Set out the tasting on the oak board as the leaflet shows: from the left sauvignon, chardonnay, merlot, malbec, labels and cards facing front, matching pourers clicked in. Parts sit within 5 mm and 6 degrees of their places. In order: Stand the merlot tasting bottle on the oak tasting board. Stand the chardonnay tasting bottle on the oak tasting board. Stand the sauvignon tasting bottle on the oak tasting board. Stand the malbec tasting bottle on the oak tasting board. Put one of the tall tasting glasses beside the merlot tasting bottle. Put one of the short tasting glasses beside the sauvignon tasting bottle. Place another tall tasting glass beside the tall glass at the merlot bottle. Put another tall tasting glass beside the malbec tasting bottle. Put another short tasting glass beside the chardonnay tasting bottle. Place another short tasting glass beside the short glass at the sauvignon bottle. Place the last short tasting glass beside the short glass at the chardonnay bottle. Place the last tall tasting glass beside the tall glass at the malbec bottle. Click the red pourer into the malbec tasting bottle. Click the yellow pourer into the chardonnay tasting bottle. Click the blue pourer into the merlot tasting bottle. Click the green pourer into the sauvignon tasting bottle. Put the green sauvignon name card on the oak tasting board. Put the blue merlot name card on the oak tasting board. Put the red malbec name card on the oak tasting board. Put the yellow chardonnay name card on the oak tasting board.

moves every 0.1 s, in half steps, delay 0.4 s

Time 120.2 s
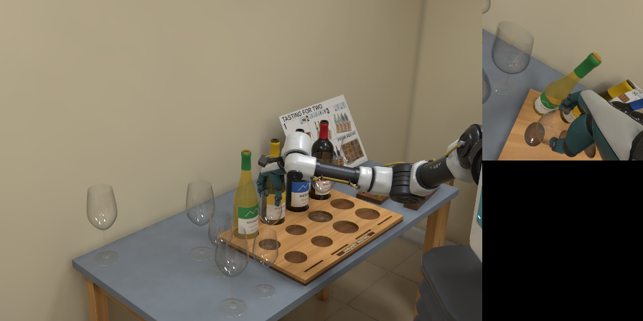C523 R524697652500600500449500586054t515512625i524581625m507581625r490542556l478542551e614665608

Rt500496500i501504500m500504500
Rt500491500i500511500m500511500r500499502l500499501
Rt500480499i500522499m500523499r500497503l501497503
Rt500483499i499515500m500517499r500499506l500499504
Rt500490499i499507500m500509500r500499504l500499503
Ri499501500r500500503l500499506
Rt500501500r500500502
R502492496r500500502
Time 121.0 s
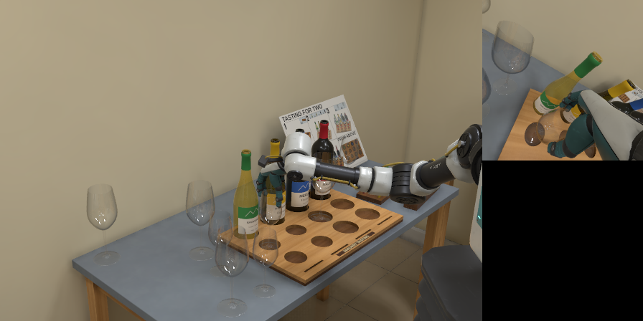C523 R524697652500600500449500586078t515500625i525593626m507594626r490541558l478541552e614665608

R502482496r500500502
R500466498r500500502
R500446498r500500502
R498424498
R494408495500498500500
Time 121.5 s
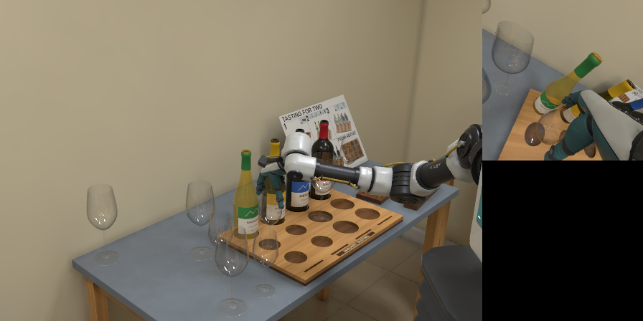C523 R524697652500600500449500586096t515491624i523602625m507603626r490540563l478539559e614665608

R483400492500494500500l501500500
R471398487500490500500
R454406483500486500500
R438418477500482498500
R425436472500480498500
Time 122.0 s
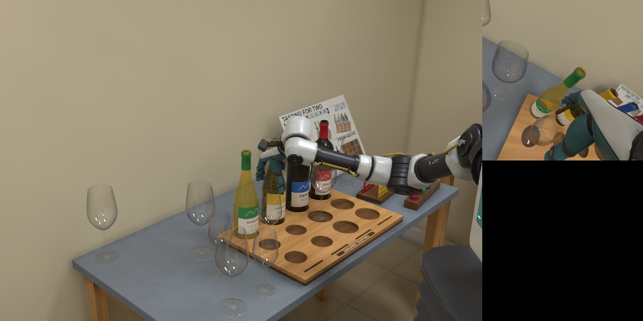C523 R524683651499600500449500586096t515491624i523602625m507603626r490540566l478539559e612659612

R413450469500476500500
R415466469502476500500
R427478472502478500500
R446488478502484502500
R465494486502490502500
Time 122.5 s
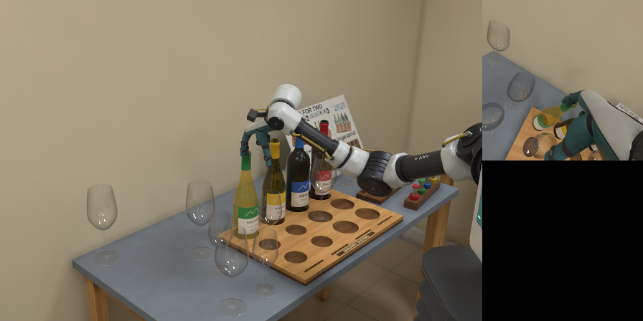C523 R511662647500600499438501578096t515491624i523602625m507603626r490540566l479539559e590655603

R483496492502494502500
R494496495
hold
R502496496500500500500
hold
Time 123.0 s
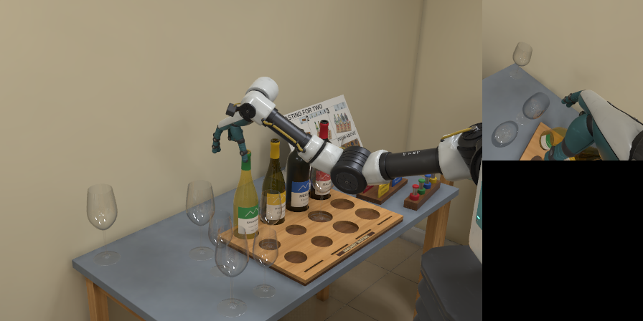C523 R494657642500600500426500567096t515491624i523602625m507603626r490540566l479539559e573647591

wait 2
R502496498
B503499500
B511498500
B521496499
B529493499
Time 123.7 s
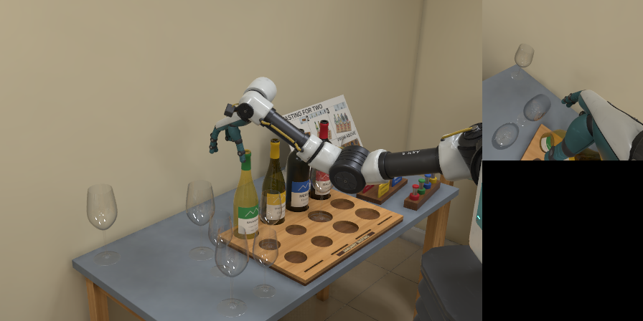C523 R492657641500600500425500566096t515491624i523602625m507603626r490540566l479539559e572647590

B534492499
B535492499
B531493499
B523495500
B512498500
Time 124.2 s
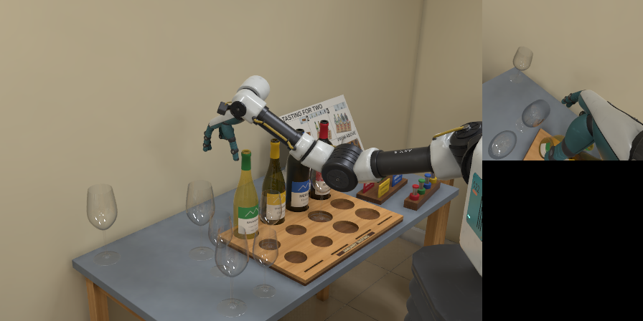C523 R486657643500600500425500566096t515491624i523602625m507603626r490540566l479539559e564646592

hold
hold
hold
hold
hold
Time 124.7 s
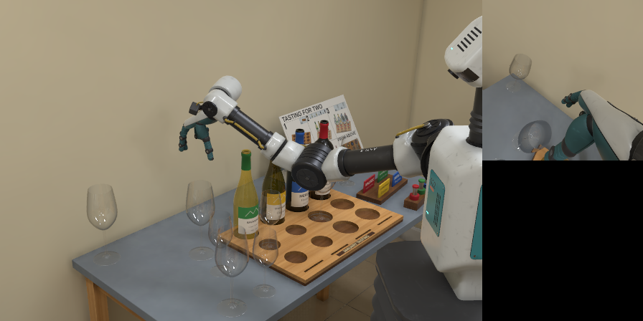C523 R470658647500600500425500566096t515491624i523602625m507603626r490540566l479539559e551647596

hold
hold
hold
hold
hold
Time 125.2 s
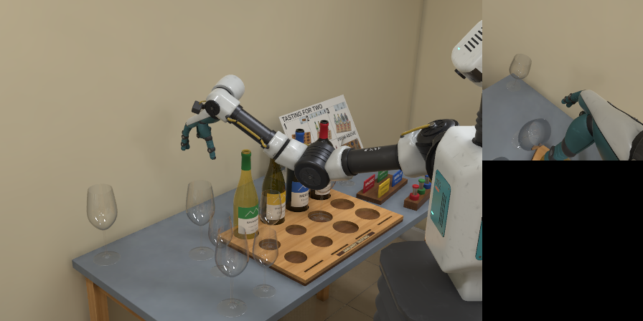C523 R471657647500600500425500566096t515491624i523602625m507603626r490540566l479539559e550646595

hold
R504504496
R507516495
R509536495
R506554497
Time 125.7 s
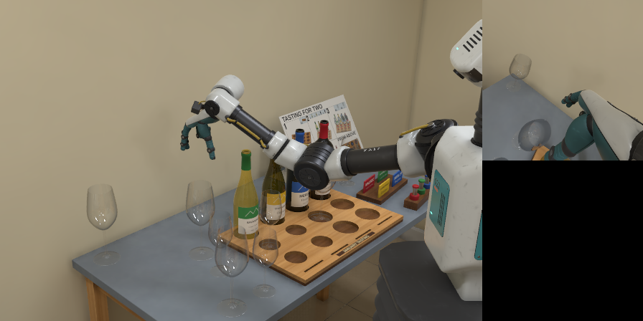C523 R471657647500600500425500566096t515491624i523602625m507603626r490540566l479539559e551647595

R506562497
R504562496
R502546496
R502528498
R502512498
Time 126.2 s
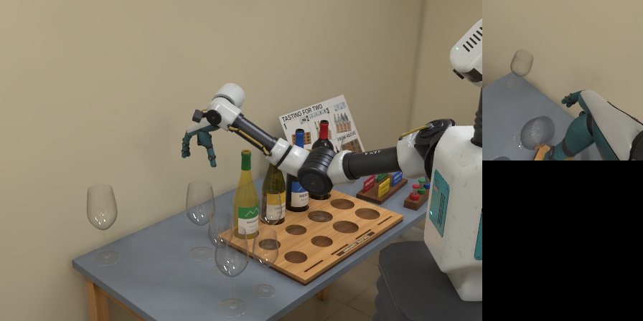C523 R472665646500600500425500566096t515491624i523602625m507603626r490540566l479539559e554651596

hold
hold
hold
hold
R502502496
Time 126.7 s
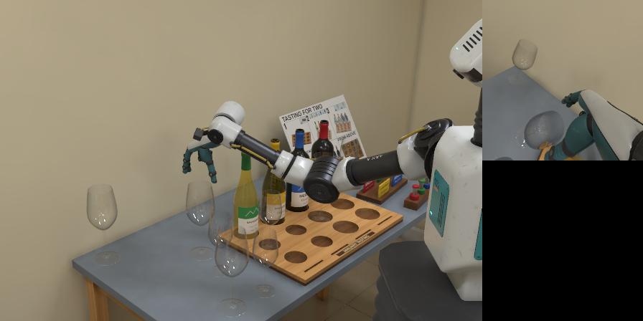C523 R472676646500600500425500566096t515491624i523602625m507603626r490540566l479539559e557656596

R502512496
R500528496
R500540496
R500540496
R502530498
R502520498
R504512498
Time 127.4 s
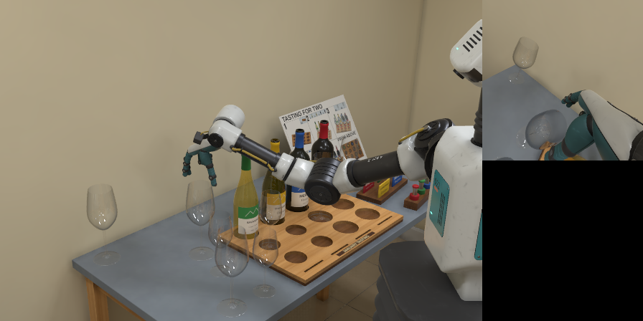C523 R472679646500600500425500566096t515491624i523602625m507603626r490540566l479539559e558658595

R502504498
hold
R502496496
hold
hold
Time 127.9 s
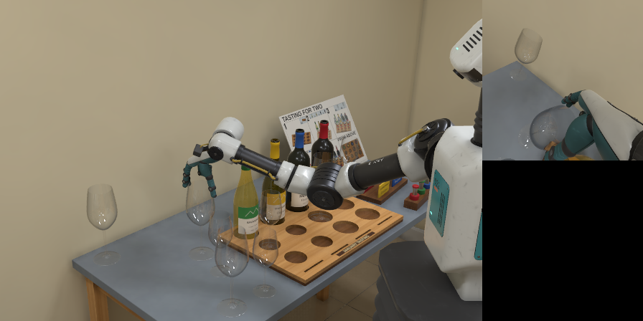C523 R471687646500600500425500566096t515491624i523602625m507603626r490540566l479539559e559660594

hold
Rt500507501i500494500m500496500
hold
Rt500506501m500496500
Rt500504500i500495500m500496500
Rt500503500i500495500m500496500
Rt500503500i500495500m500496500
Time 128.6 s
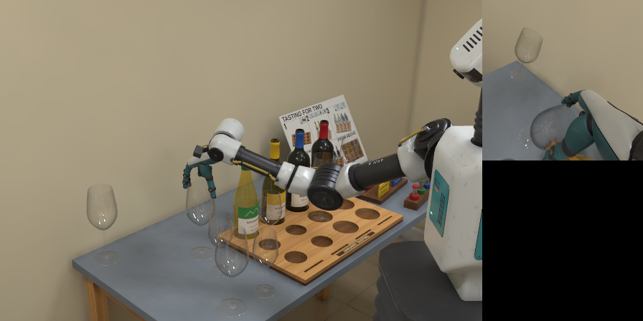C523 R471688646500600500425500566090t515495624i523599626m507601626r490540566l479539559e559661594

Rt500503500i500495500m500496500
Rt500503500i500495500m500495500
Rt500503500i500495500
Rt500503500i501500500m500495500
Rt500498500m500495500
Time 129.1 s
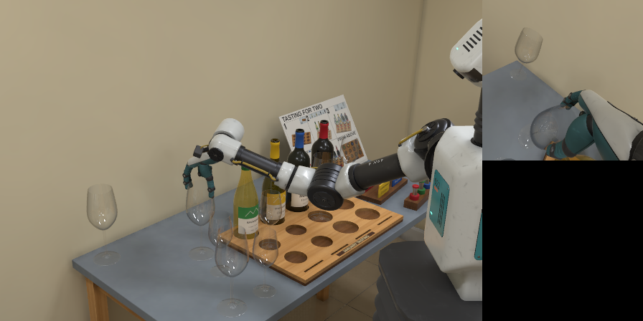C523 R471688646500600500425500566077t515501625i523591625m507595626r490540566l479539559e559661594

Rm500495500
Rt500505500i499496500m500498499
Rt501519500i499491500m500494499r500501498l500501498
Rt501531498i499486500m500490499r500500497l501500497
Rt501530497i499485499m500487498
Rt501530497i499484499m500485498r500500497l501500497
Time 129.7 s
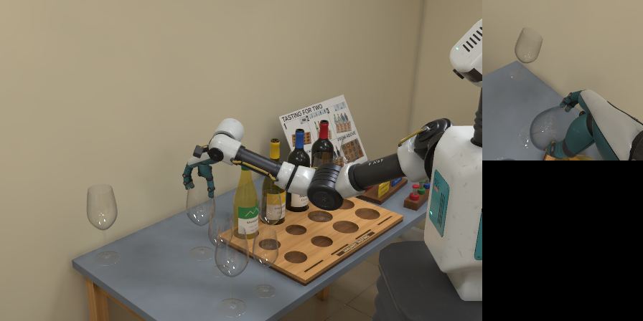C523 R471688646500600500425500566072t515501625i524589625m506588626r490540566l479539559e559661594

Ri499483499r500500497
R502492498l500500498
R504486498i498484499r500500497l500500498
R504476500
R506462501500502500500r500501497l500501498
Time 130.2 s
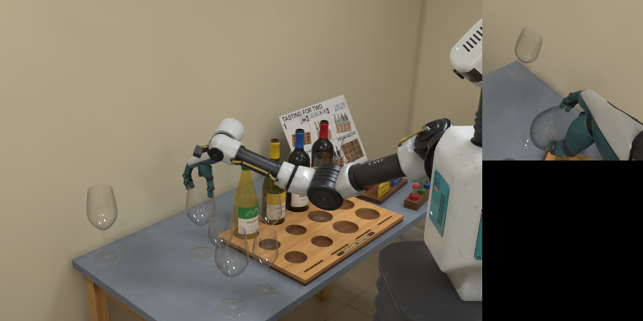C523 R471688646500600500425500566067t515506625i524588625m507588625r490540563l479539556e559661594

R510446503500504500500
R514428505500506500500
R519414508500508500500t502529496r499501499l500501499
R523400510500510500500
R525392513500510500500
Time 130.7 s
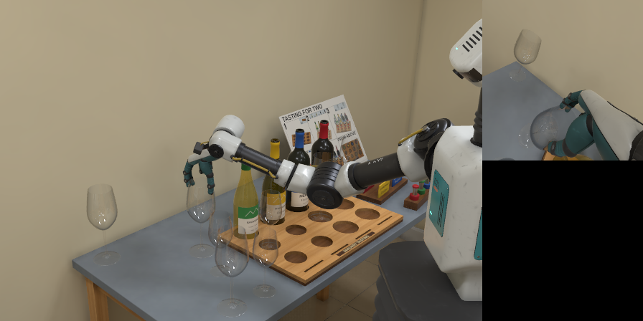C523 R472684646500600500425500567067t515505625i524587625m507588625r490540559l479540553e559659595

R527390513500510500500t502529497r500501499l500501499
R527392513502512500500
R527392515502512500500
R527392513500512500500
R527394513500512500500
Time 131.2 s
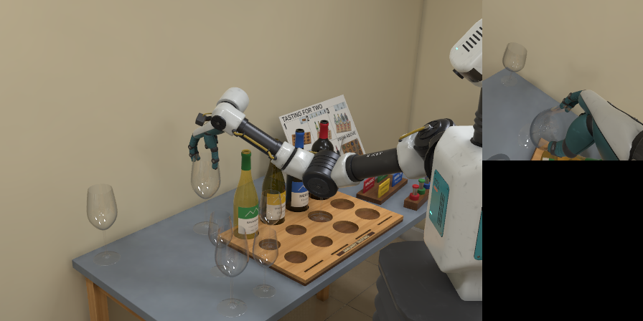C523 R476663649500600500430500572067t515505625i524587625m507588625r490541557l478541552e556652598

R527392513500512500500
R529392513500512500500
R529392513500510500500
R527396513500510500500
R525406513502510500500
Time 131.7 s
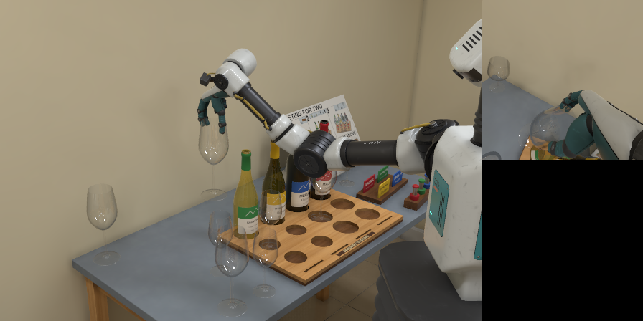C523 R482637653500600500438500579067t515505625i524587625m507588625r490542556l478542551e550638599

R521420508502510500500
R515442506
R512460503500504500500
R508476501
hold
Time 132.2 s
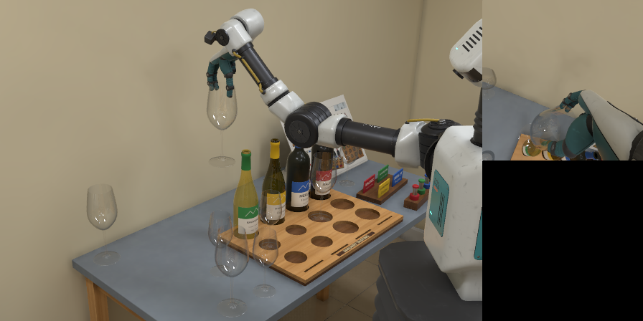C523 R488612658500600500446500584067t515505625i524587625m507588625r490542556l478542551e544617597

hold
hold
hold
hold
R505494494
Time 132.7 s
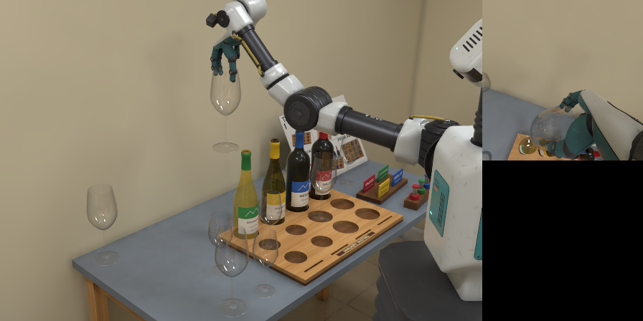C523 R490604659500600500449500586067t515505625i524587625m507588625r490542556l478542551e544608595

hold
hold
R504496496
hold
hold
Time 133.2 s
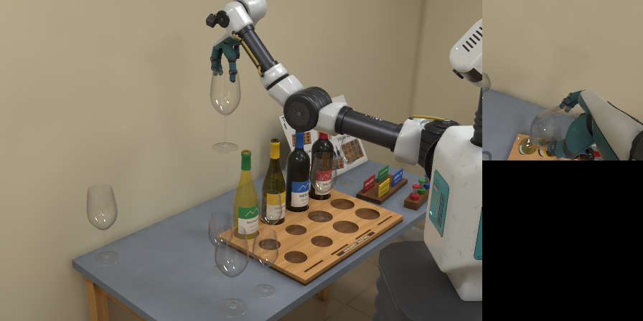C523 R490604659500600500449500586067t515505625i524587625m507588625r490542556l478542551e544608595

B500501497
B498504486
B496507472
B495511458
B494514447
